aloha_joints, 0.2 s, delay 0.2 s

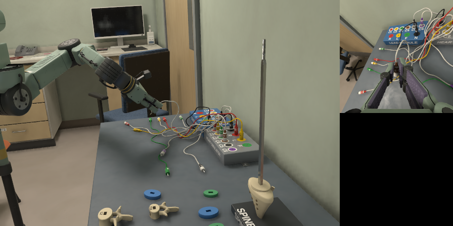R joints -64 107 84 134 -59 -96 101, 714 71 892, 61 43 -66, 27 -90 -33, 11. Torso joints 567. Base. Camera 608 -1082 1221, 13 94 -30, 99 -16 -6
[-1.112, 1.862, 1.469, 2.341, -1.037, -1.676, 1.761, 0.09, 0.567, 0.000, 0.000, 0.000]

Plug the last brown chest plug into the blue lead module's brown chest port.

[-1.015, 1.878, 1.620, 2.246, -0.682, -1.624, 1.617, 0.00, 0.567, 0.000, 0.000, 0.000]
